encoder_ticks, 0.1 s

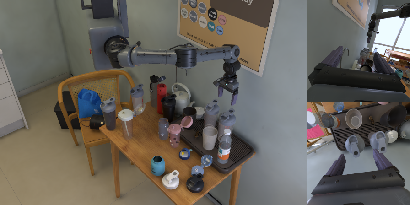R joints 103 37 -118 67 -75 17 95, 599 -351 338, 0 0 -100, -43 90 0, 84. L joints 1 72 -78 131 47 23 -149, 313 147 354, 70 -69 17, -70 -71 0, 94. Torso joints 540. Base. Camera -72 -1617 1410, 16 77 -62, 98 -22 -2
3217,2464,705,2816,1194,2243,3132,84,2058,2866,1165,3540,2583,2313,353,94,540,0,0,2048

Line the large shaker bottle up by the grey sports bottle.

3218,2467,705,2821,1194,2241,3134,84,2056,2866,1163,3541,2584,2314,350,94,540,29,-3,2049
